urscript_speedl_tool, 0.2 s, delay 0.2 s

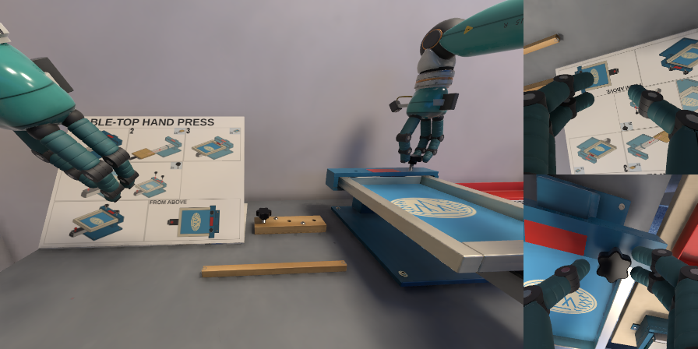R 368 78 417, -1 100 0, 93 1 36, 41, tips 0 -30 145, 12 29 147, -12 28 147. L -210 77 219, 9 88 46, -95 -7 31, 34, tips 0 26 145, 12 -25 146, -12 -25 146. Base. Camera 1072, 0 29 96, 100 0 0

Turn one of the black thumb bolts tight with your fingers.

speedl(in_tool([-0.004, 0.003, 0.000, -0.01, 0.02, -2.22]), a=5) # right
rq_move(171) # right
set_thumb([0.000, 0.000, 0.000]) # right
set_index([0.000, 0.000, 0.000]) # right
set_middle([0.000, 0.000, 0.000]) # right
speedl(in_tool([0.000, 0.000, 0.000, 0.00, 0.00, 0.00]), a=5) # left
rq_move(186) # left
set_thumb([0.000, 0.000, 0.000]) # left
set_index([0.000, 0.000, 0.000]) # left
set_middle([0.000, 0.000, 0.000]) # left
set_base([0.000, 0.000, 0.00])
